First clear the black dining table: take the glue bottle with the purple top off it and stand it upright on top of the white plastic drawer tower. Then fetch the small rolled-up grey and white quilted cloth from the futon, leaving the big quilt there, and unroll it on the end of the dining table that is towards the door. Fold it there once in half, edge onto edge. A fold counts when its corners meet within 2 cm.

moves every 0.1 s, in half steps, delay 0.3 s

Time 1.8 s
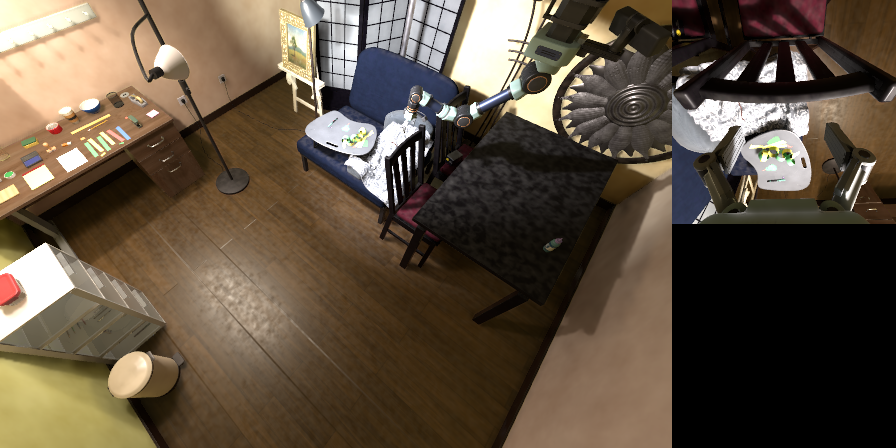C558 R606799610500600500433500426096e677766593

hold
R501504489500504503500
R499508472500510508500
R500516446498516510500
R499524425497524511500
R502530407495532513500
R503532400494534514500
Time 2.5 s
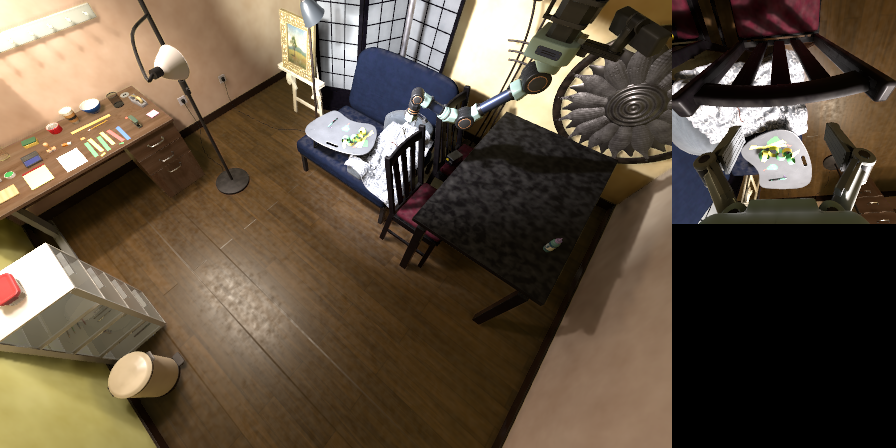C558 R606801606496600500429497429096e678767591

R505532398492534515500
R508534396491534517500
R513532399489534515500
R518532400485534513500
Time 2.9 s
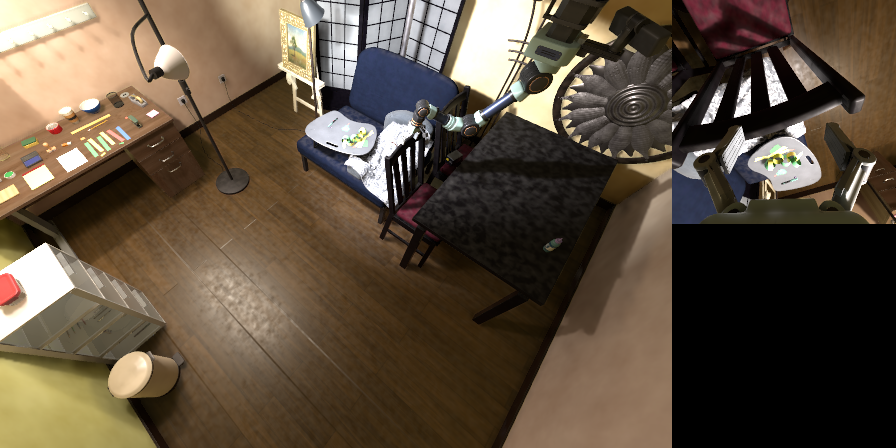C558 R606807586486599499416487448096e685774583

R522534399481534515500
R525534399479532516500
R532534401477532513500
R536532405474532510500
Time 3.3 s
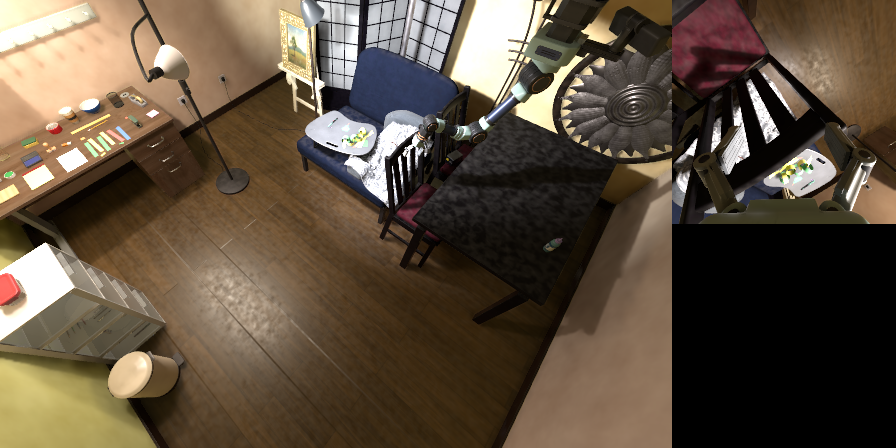C558 R609814564475597495407474473096e696779575

R540532407473532509500
R544534406471532507500
R547534412470530506500
R553534409466530504500
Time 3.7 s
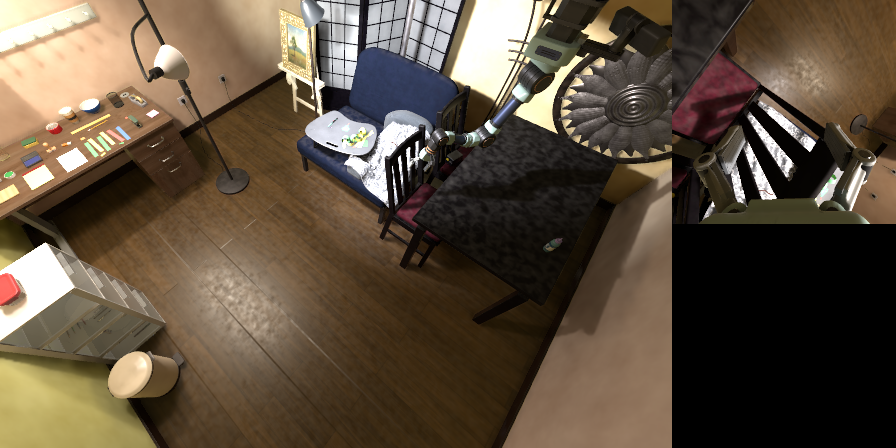C558 R617821542464592487407464502096e708784571

R556534416463528501500
R561534418462526500500
R565534420459526497500
R567534423459526494500
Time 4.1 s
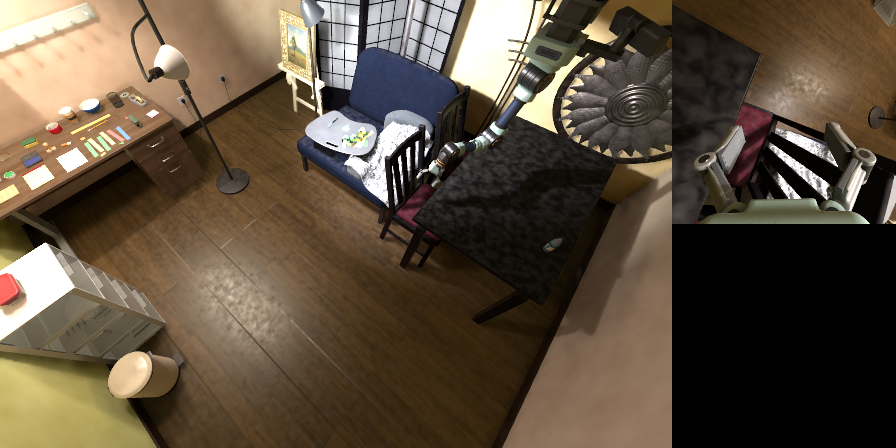C558 R627828523456587476412464532096e719787571

R570534428459524491500
R568532433459522491500
R557528443465518491500
R542520460475512493500
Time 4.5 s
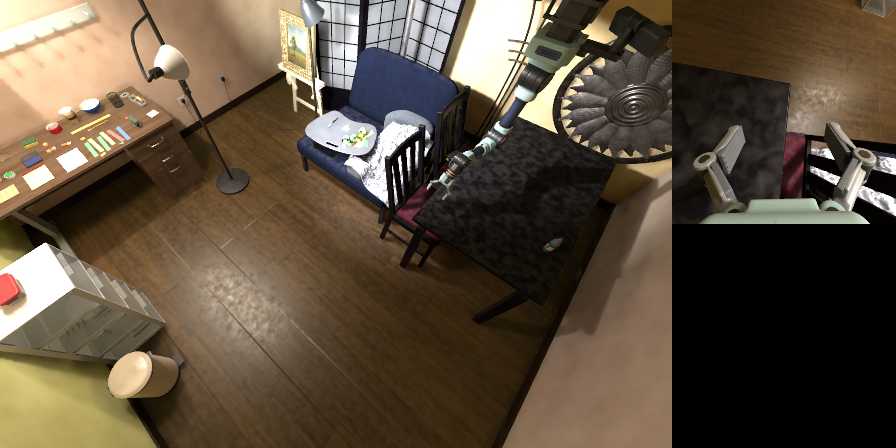C558 R642836506452579461420480557096e729788575

R522510477485506498500
R509506492493502498500
R501502499
hold
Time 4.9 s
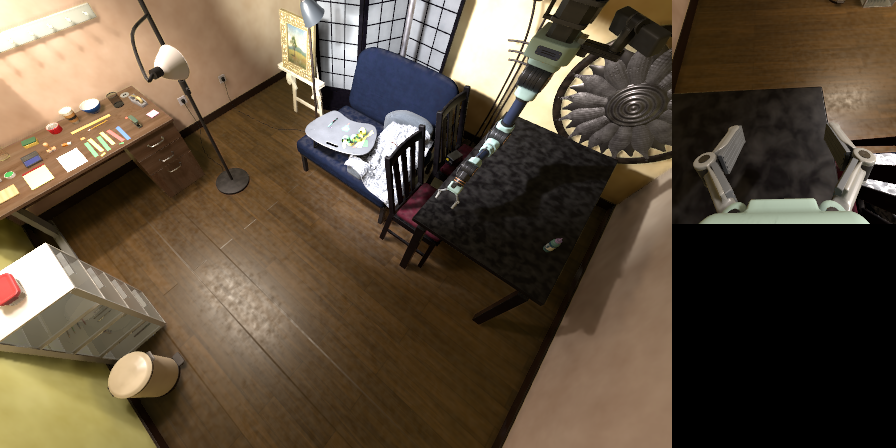C558 R653841495451571450428499569096e734788578

hold
B500500502
B500499508
B501498517
B502498526
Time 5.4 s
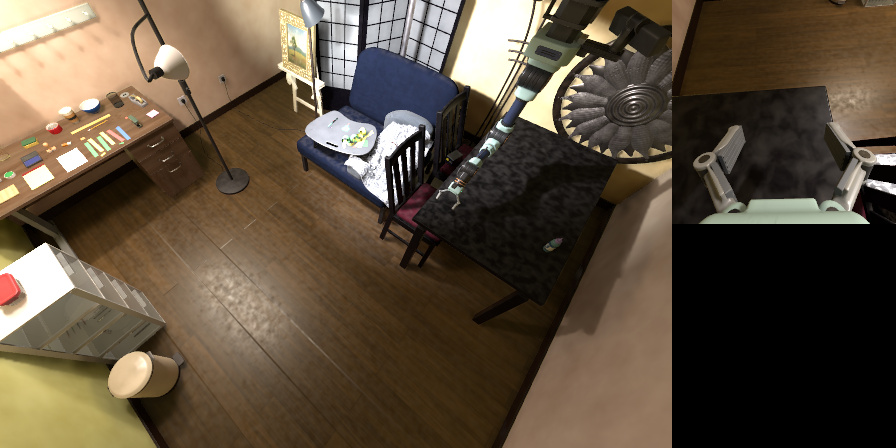C558 R653841494451571449428500569096e734788578

B502498535
B502497542
B503496549
B504495555
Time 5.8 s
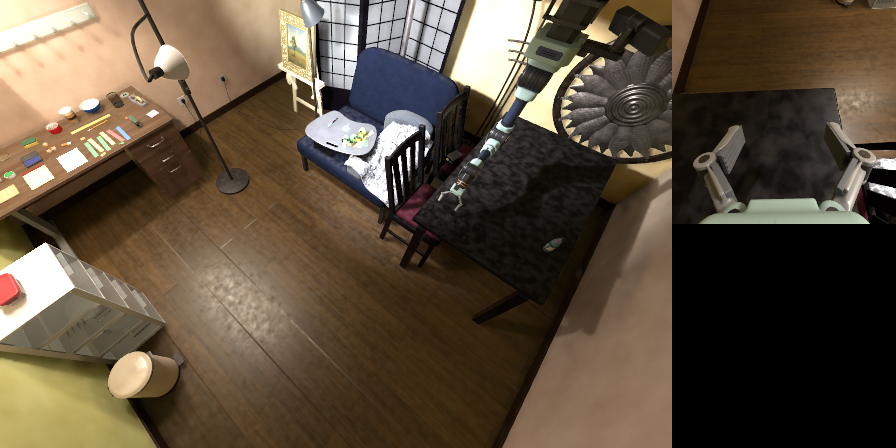C558 R657841490454571447425500566096e734788578

B504495563
B504495567
B504494571
B504494576
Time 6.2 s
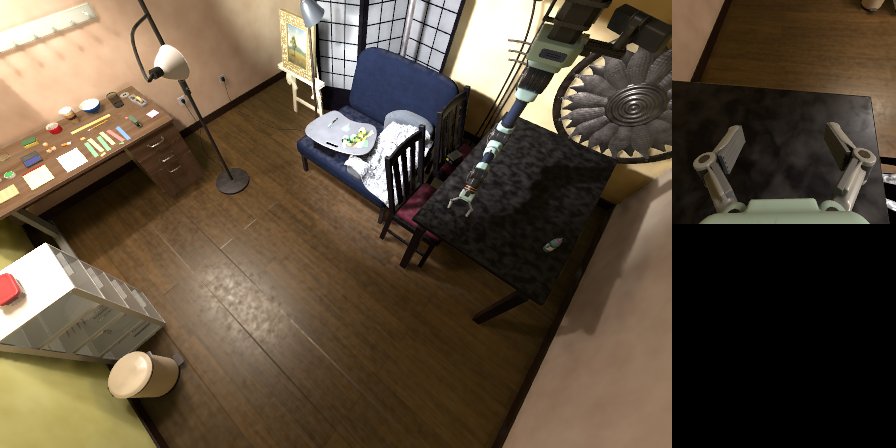C558 R671841478462571441416500554096e734788576

B505494578
B505494580
B505493581
B505493582
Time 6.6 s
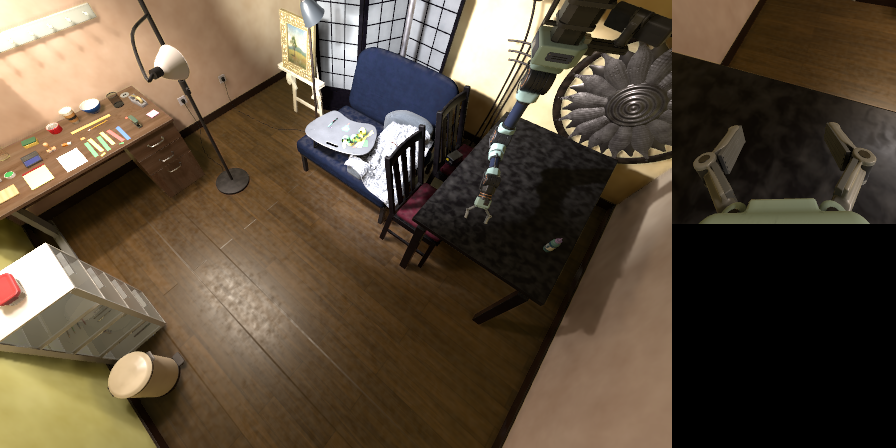C558 R694841463475571434406500535096e735788573

B505494582
B505494580
B505494577
B504494574
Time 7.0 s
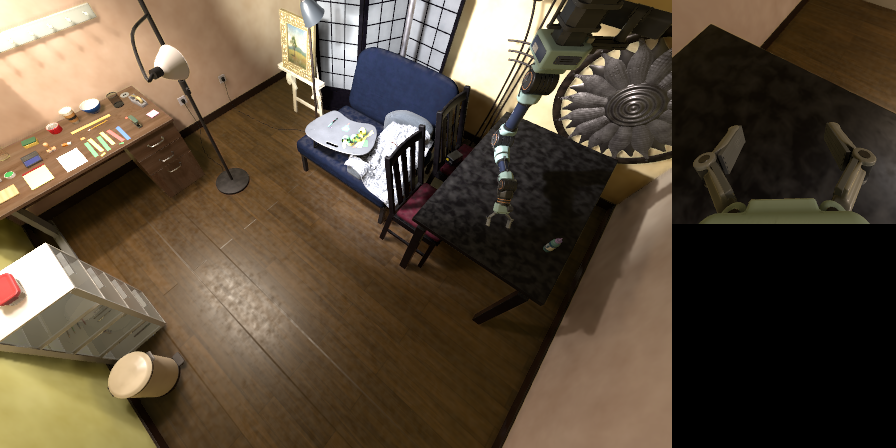C558 R723841453492571430401500511096e736788569

B504494569
B504495564
B504495558
B503496551
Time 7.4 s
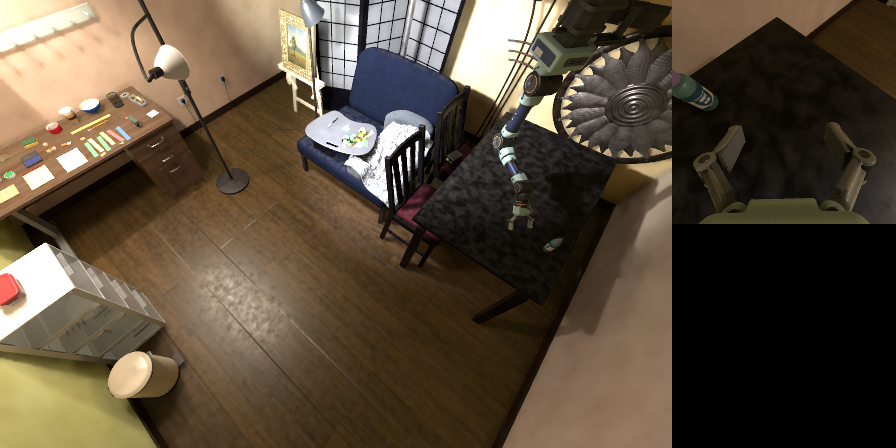C558 R753841451509571430401500487096e738788567

B502497544
B502497537
B502497531
B501498522
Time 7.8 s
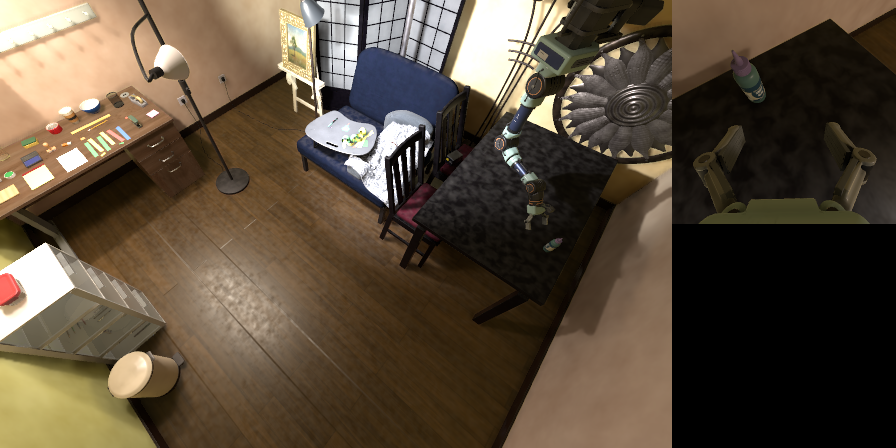C558 R776841454522571433405500469096e740788565

B501499513
hold
hold
hold
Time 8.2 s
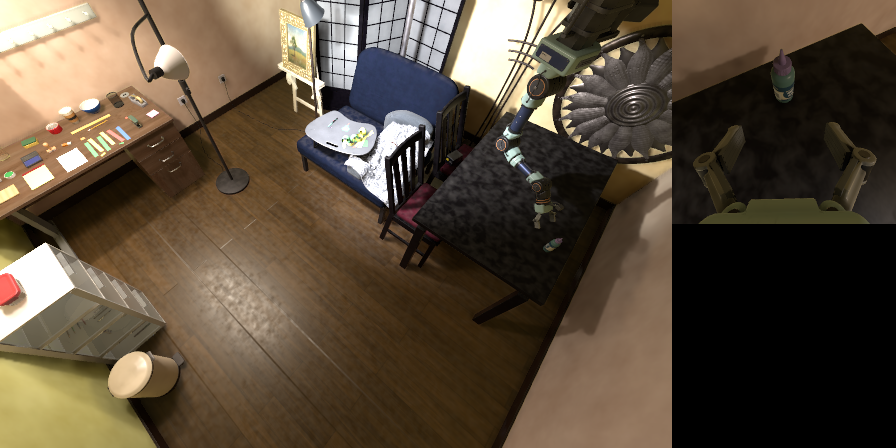C558 R788841457528571435408500460096e741788564

hold
R501500499
R502504490
R504510480
